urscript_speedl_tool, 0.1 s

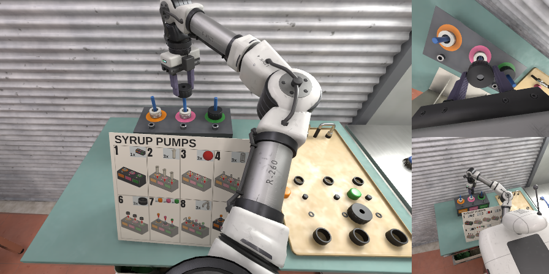R -74 321 568, 0 100 0, 73 0 69, 52. Base. Camera 568, 0 69 72, 100 0 0

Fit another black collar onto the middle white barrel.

speedl(in_tool([0.010, 0.002, 0.112, 0.00, 0.00, 0.00]), a=5)
rq_move(158)
set_base([0.000, 0.000, 0.00])
